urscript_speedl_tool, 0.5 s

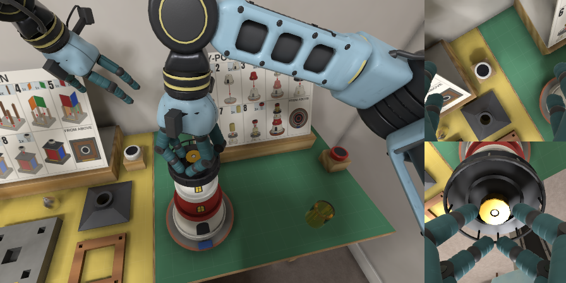R -39 280 206, -5 99 -15, 94 0 -33, 32, tips 18 -24 131, 19 24 131, -19 9 128, -19 -9 128. L -239 248 392, 14 91 40, 94 0 -33, 112, tips 18 64 131, 19 -64 131, -19 -64 131, -19 64 131. Base. Camera 1331, 0 74 67, 100 0 0

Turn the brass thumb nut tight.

speedl(in_tool([0.004, -0.017, 0.000, 0.18, 0.00, 1.03]), a=5) # right
rq_move(233) # right
set_thumb([0.000, 0.008, -0.005]) # right
set_index([0.000, -0.020, -0.009]) # right
set_middle([0.000, -0.031, -0.011]) # right
set_ring([0.000, 0.032, -0.012]) # right
speedl(in_tool([0.000, 0.000, 0.000, 0.00, 0.00, 0.00]), a=5) # left
rq_move(0) # left
set_thumb([0.000, 0.000, 0.000]) # left
set_index([0.000, 0.000, 0.000]) # left
set_middle([0.000, 0.000, 0.000]) # left
set_ring([0.000, 0.000, 0.000]) # left
set_base([0.000, 0.000, 0.000])
